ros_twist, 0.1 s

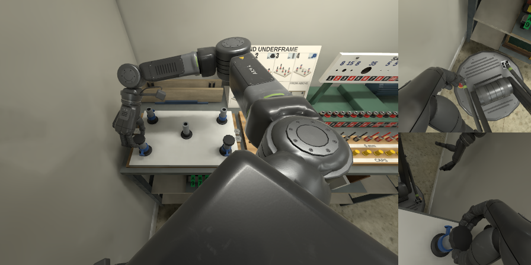R 421 -119 945, 1 0 -100, -40 92 -1, 38, tips 14 19 124, 24 73 125, 6 73 125, -10 40 63, -21 39 57. L 101 146 789, -61 -36 -71, -75 -2 66, 96, tips 15 12 123, 21 -106 124, 4 -106 125, -13 -107 122, -28 -104 102. Base. Head -46 54. Camera 48 -53 1418, 40 -42 -81, -72 -69 1

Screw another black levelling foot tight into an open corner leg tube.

right_twist: {linear: {x: -0.001, y: -0.003, z: 0.003}, angular: {x: -0.01, y: 0.01, z: -1.54}}
right_gripper: {position: 0.023}
right_thumb: {thumb_x: -0.001, thumb_y: 0.012, thumb_z: -0.002}
right_index: {index_x: 0.000, index_y: -0.011, index_z: -0.001}
right_middle: {middle_x: 0.001, middle_y: -0.010, middle_z: -0.002}
right_ring: {ring_x: 0.000, ring_y: 0.000, ring_z: 0.000}
right_little: {little_x: 0.003, little_y: 0.000, little_z: -0.011}
left_twist: {linear: {x: -0.002, y: -0.003, z: 0.001}, angular: {x: 0.00, y: 0.00, z: 0.00}}
left_gripper: {position: 0.096}
left_thumb: {thumb_x: 0.000, thumb_y: 0.000, thumb_z: 0.000}
left_index: {index_x: 0.000, index_y: 0.000, index_z: 0.000}
left_middle: {middle_x: 0.000, middle_y: 0.000, middle_z: 0.000}
left_ring: {ring_x: 0.000, ring_y: 0.000, ring_z: 0.000}
left_little: {little_x: 0.000, little_y: 0.000, little_z: 0.000}
cmd_vel: {linear: {x: 0.000, y: 0.000}, angular: {z: 0.00}}
head: {pan: 0.00, tilt: 0.00}
